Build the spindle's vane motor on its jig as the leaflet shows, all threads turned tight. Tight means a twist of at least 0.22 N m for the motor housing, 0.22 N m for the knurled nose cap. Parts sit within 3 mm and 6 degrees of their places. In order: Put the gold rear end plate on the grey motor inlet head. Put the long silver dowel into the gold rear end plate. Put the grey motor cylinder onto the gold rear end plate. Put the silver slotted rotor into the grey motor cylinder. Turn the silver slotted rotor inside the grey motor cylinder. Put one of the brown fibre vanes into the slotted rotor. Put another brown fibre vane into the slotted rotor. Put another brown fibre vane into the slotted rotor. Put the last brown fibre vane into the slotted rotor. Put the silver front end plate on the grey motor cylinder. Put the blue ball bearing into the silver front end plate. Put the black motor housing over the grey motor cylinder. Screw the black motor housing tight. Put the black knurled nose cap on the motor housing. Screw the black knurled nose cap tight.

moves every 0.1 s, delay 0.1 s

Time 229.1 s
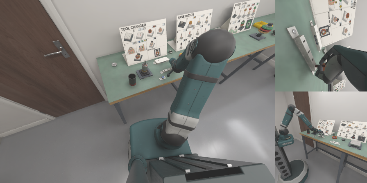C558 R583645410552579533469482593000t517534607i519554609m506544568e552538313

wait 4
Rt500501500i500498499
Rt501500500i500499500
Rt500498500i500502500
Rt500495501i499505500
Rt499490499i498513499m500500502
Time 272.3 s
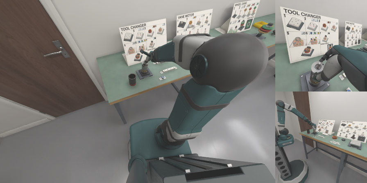C558 R516621396457588521544500590030t516513625i515571626m506545563e538527285

R500501500
R500503500
R500504500
R500504500
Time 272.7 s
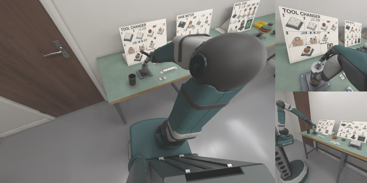C558 R516622396456587521544500590030t516513625i515571626m506545563e538527286

R500503500
R501503499
R501502499
R501502499
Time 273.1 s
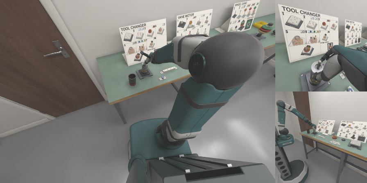C558 R517623396456587521544500590030t516513625i515571626m506545563e538527287

hold
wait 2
R500500500t500506500i500494499
Rt499500500i500499500
Rt500498500i500502500
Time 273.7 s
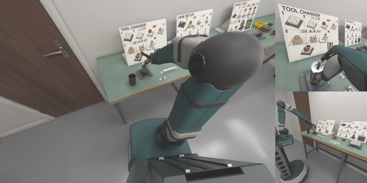C558 R517624396456587521544500590032t515512625i515572626m506545563e538527287

Rt500496500i500504500
Rt500491500i500515500m500499503
Rt500490500i501516500m500499507
Rt500497500i501511500m500498507
Rt500502499i500503499m500500506
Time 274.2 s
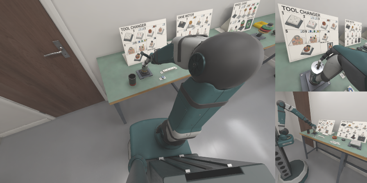C558 R517624396456587521544500590047t515503625i515587626m506544568e538527287

Rt500503500m500500505
hold
R500494500
R500484500
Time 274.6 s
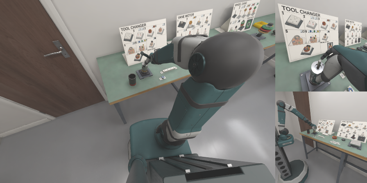C558 R517624396456587521544500590045t515505625i515588625m506544573e538527287

R500476500
R500474500
R500480500
R500490500
